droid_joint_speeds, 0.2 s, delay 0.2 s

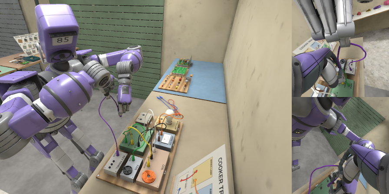R joints 127 49 -74 115 137 -67 -54, 365 -26 319, 5 28 -96, -47 85 23, 0, tips 18 39 107, 19 52 108, 7 45 63, -10 43 57. L joints 129 43 -91 124 91 -52 33, 404 -16 222, -15 -13 -98, -57 82 -2, 1, tips 18 -34 107, 19 -55 109, 7 -44 63, -10 -42 56. Torso joints 402. Base. Camera 744 -580 694, -30 81 -50, 94 35 1

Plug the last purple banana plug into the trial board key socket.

[0.00, 0.00, 0.00, 0.00, 0.00, 0.00, 0.00, 0.86, -0.001, -0.014, 0.002, -0.002, 0.019, 0.003, -0.005, 0.003, -0.004, 0.000, 0.000, 0.011, 0.00, 0.00, 0.00, 0.00, 0.00, 0.00, 0.00, 1.00, 0.000, 0.000, 0.000, 0.000, 0.000, 0.000, 0.000, 0.000, 0.000, 0.000, 0.000, 0.000, 0.000, 0.000, 0.000, 0.00]
